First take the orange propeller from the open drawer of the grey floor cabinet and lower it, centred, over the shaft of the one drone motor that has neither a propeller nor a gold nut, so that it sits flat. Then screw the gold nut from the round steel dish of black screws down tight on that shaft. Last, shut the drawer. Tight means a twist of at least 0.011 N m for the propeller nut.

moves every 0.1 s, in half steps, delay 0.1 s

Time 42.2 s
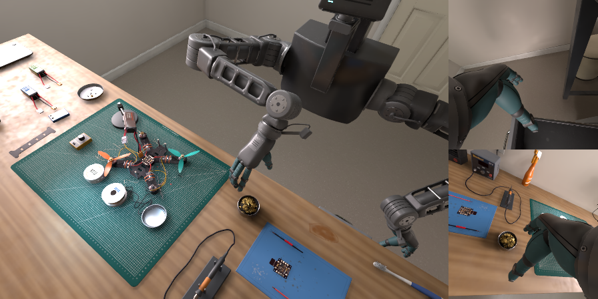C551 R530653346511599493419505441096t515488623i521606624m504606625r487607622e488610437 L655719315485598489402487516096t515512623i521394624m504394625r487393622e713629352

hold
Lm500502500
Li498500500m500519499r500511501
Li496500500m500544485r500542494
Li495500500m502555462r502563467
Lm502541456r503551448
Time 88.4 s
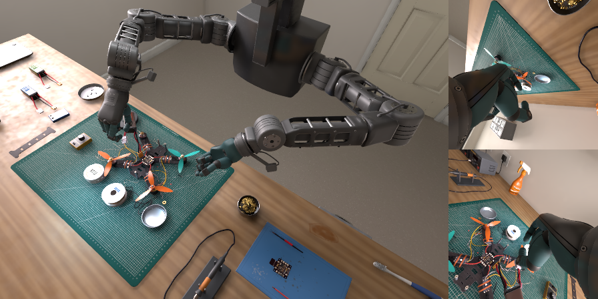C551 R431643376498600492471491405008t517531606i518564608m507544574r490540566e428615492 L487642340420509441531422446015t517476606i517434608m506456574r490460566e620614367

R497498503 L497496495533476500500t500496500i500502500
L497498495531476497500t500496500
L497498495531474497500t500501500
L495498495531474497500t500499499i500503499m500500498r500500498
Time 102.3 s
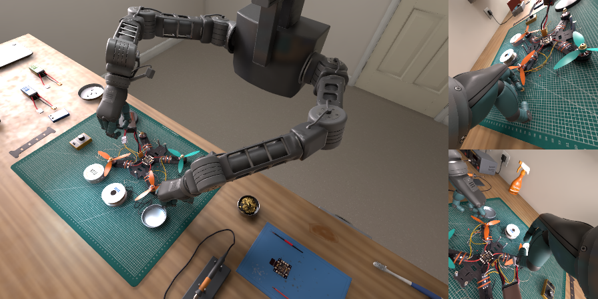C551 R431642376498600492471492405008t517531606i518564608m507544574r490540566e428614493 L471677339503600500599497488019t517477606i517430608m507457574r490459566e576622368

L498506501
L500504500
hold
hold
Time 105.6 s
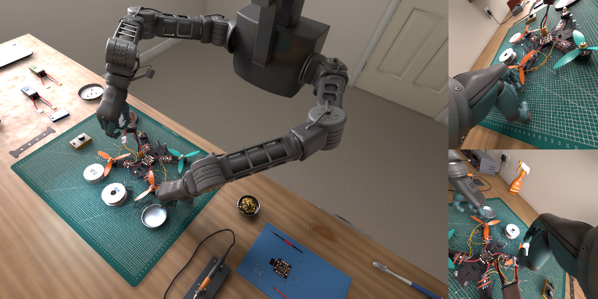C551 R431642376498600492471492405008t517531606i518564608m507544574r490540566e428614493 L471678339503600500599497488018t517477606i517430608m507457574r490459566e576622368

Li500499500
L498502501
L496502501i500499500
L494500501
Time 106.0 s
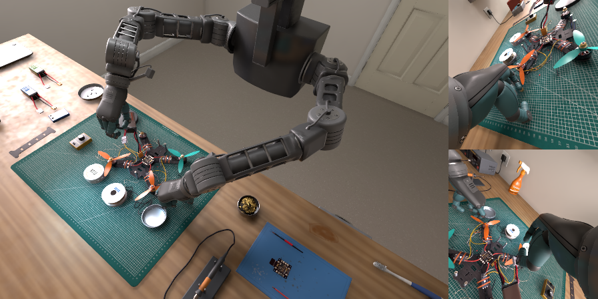C551 R431642376498600492471492405008t517531606i518564608m507544574r490540566e428614493 L471678339503600500599497488018t517477606i517430607m507457574r490459566e575622368

L494500501
L496500501
hold
hold
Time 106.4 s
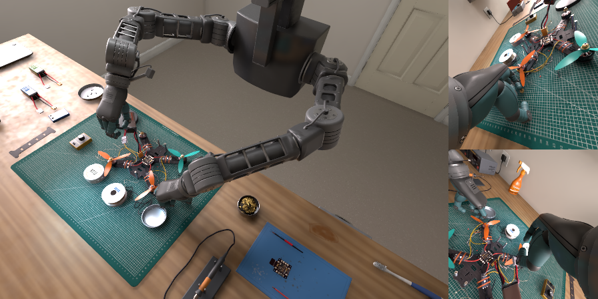C551 R431642376498600492471492405008t517531606i518564608m507544574r490540566e428614493 L469678339503600500599497488019t517477606i517429607m507457574r490459566e574623369

hold
hold
L500502500
L500504500
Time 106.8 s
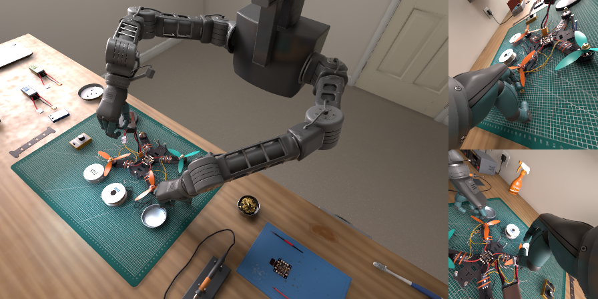C551 R431642376498600492471492405008t517531606i518564608m507544574r490540566e428614493 L470678339503600500599497488019t517477606i517429607m507457574r490459566e574623369

hold
L500506500
L498506501
L496506501i499499501
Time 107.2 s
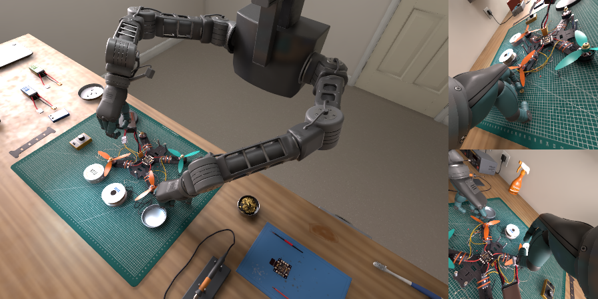C551 R431642376498600492471492405008t517531606i518564608m507544574r490540566e428614493 L469678339502600500599498488018t517477606i517430607m507457574r490459566e574623369

L498506501i499499502
hold
hold
hold
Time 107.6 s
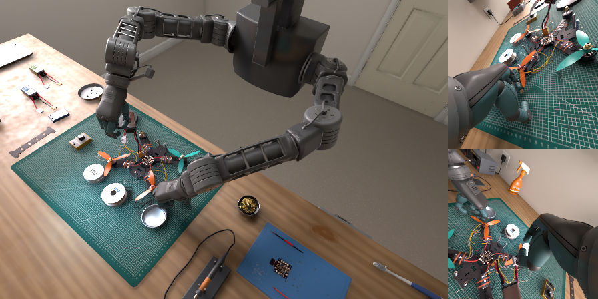C551 R431642376498600492471492405008t517531606i518564608m507544574r490540566e428614493 L469679339503600500599497488019t517477606i517429608m507457574r490459566e574623369

Li500500499
L498496500
L500490500
L504488499
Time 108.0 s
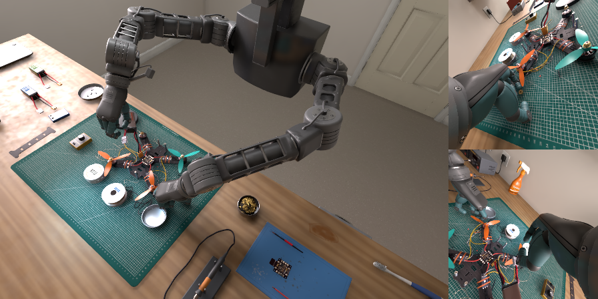C551 R431642376498600492471492405008t517531606i518564608m507544574r490540566e428614493 L469678339503600500599497488019t517477606i517429608m507457574r490459566e573623369

L509488498
L513494497
L515498495
L513502497
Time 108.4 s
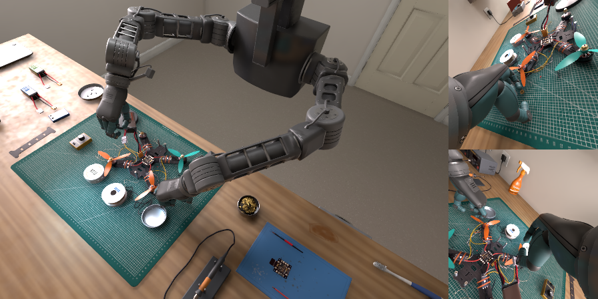C551 R431642376498600492471492405008t517531606i518564608m507544574r490540566e428614493 L471677339503600500599497488019t517477606i517429608m507457574r490459566e576622368

L506504499
L500506500
L498508500
L498506500
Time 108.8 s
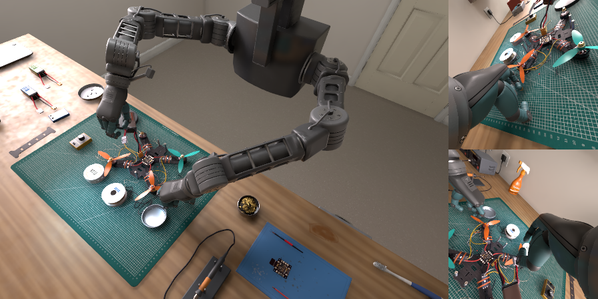C551 R431642376498600492471492405008t517531606i518564608m507544574r490540566e428614493 L472678338503600500599497488019t517477606i517429608m507457574r490459566e577622368

L496504501
L494504501i500500501
L492502500
hold
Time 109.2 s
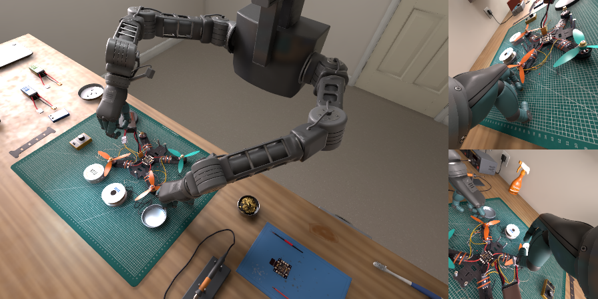C551 R431642376498600492471492405008t517531606i518564608m507544574r490540566e428614493 L471678338503600500599497488018t517477606i517430607m507457574r490459566e575623368

L497504503
L500504502
hold
Li499498501
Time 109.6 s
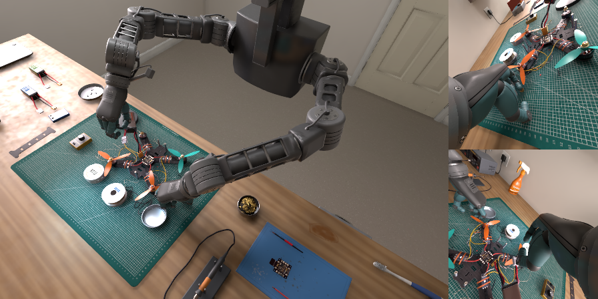C551 R431642376498600492471492405008t517531606i518564608m507544574r490540566e428614493 L470678338502600500599498488018t517477606i517431607m507457574r490459566e575623368

Li499498502
Li499497502
L498504501
L496504501
